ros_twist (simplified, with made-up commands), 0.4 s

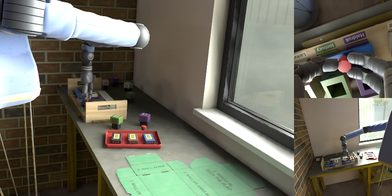R 661 205 932, -1 1 -100, 72 69 0, 15, tips 0 -19 158, 15 17 159, -15 19 160. Base. Camera -479 -1319 1518, 71 65 -28, 69 -72 6

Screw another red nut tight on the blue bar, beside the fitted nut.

twist: {linear: {x: -0.002, y: 0.002, z: 0.000}, angular: {x: -0.01, y: 0.01, z: -0.60}}
gripper: {position: 0.000}
thumb: {thumb_x: 0.000, thumb_y: 0.000, thumb_z: 0.000}
index: {index_x: 0.000, index_y: 0.000, index_z: 0.000}
middle: {middle_x: 0.000, middle_y: 0.000, middle_z: 0.000}
cmd_vel: {linear: {x: 0.000, y: 0.000}, angular: {z: 0.000}}
